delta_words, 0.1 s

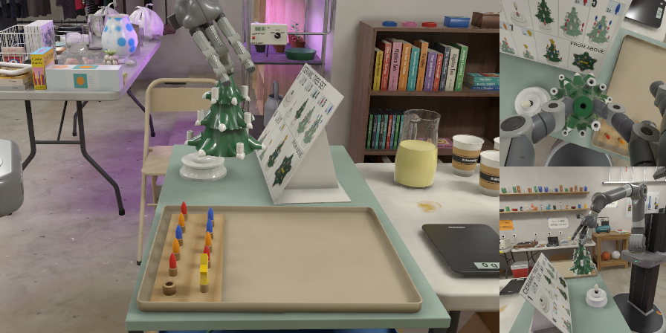R -53 229 1248, 44 89 10, 31 -4 -95, 19, tips 0 -22 175, 30 95 176, 0 20 178, -30 95 176. Base. Camera 555, 1 36 93, 100 -2 0

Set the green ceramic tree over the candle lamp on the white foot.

R left 19 up 16 away 43 cw 1 close 15t500511496i500500500m500482493r500500500 B500500500
